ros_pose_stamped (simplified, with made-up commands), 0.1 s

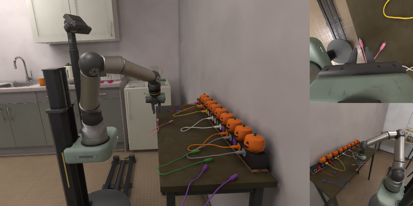R 411 72 68, 5 25 -97, 98 -21 0, 24. Base. Camera 402 -1018 418, 0 97 -26, 100 -1 -5
pose: {position: {x: 0.4106, y: 0.0725, z: 0.0679}, orientation: {x: -0.772, y: -0.623, z: -0.099, w: 0.083}}
gripper: {position: 0.0245}
base: {forward: 0.0000, left: 0.0000, turn_left: 0.000}

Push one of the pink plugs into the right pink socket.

pose: {position: {x: 0.4118, y: 0.0753, z: 0.0559}, orientation: {x: -0.771, y: -0.623, z: -0.099, w: 0.083}}
base: {forward: -0.0001, left: 0.0000, turn_left: 0.000}
